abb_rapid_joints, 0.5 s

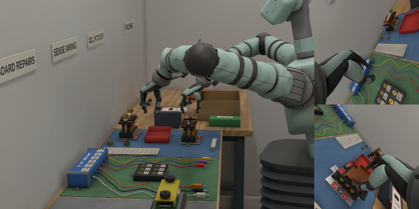R joints 98 74 -88 118 80 -59 73, 531 -164 125, 0 0 -100, 93 37 0, 29, tips 12 11 104, 13 66 105, 6 38 53. L joints 110 78 -89 116 94 -70 79, 543 197 201, 0 0 -100, -99 17 0, 16, tips 12 -19 104, 13 -59 105, 5 -36 62. Torso joints 188. Base. Camera -153 1767 588, 38 -90 -21, -92 -39 -2
T_ROB_R: MoveAbsJ [98.1,73.5,-87.7,118.2,80.5,-59.3,72.9], vmax, fine, tool0;
T_ROB_R: g_MoveTo 28.7;
T_ROB_R: Set_thumb [12.4,10.6,104.3];
T_ROB_R: Set_index [12.7,66.2,105.4];
T_ROB_R: Set_middle [5.5,37.6,52.9];
T_ROB_L: MoveAbsJ [110.0,78.3,-89.4,116.2,93.8,-69.7,79.4], vmax, fine, tool0;
T_ROB_L: g_MoveTo 16.1;
T_ROB_L: Set_thumb [12.3,-19.2,104.0];
T_ROB_L: Set_index [13.0,-59.4,104.9];
T_ROB_L: Set_middle [5.4,-36.3,62.2];
Set_torso [187.7];
Set_base [0.0,0.0,0.0];

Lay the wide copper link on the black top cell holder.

T_ROB_R: MoveAbsJ [97.2,73.5,-90.4,117.6,75.1,-60.5,81.9], vmax, fine, tool0;
T_ROB_R: g_MoveTo 13.7;
T_ROB_R: Set_thumb [13.0,25.1,102.3];
T_ROB_R: Set_index [14.0,51.3,103.2];
T_ROB_R: Set_middle [5.5,37.6,52.8];
T_ROB_L: MoveAbsJ [110.2,78.4,-89.3,116.3,93.9,-69.9,79.4], vmax, fine, tool0;
T_ROB_L: g_MoveTo 16.3;
T_ROB_L: Set_thumb [12.5,-19.8,104.1];
T_ROB_L: Set_index [13.0,-58.5,104.9];
T_ROB_L: Set_middle [5.4,-36.4,62.4];
Set_torso [186.9];
Set_base [0.0,-0.1,0.0];
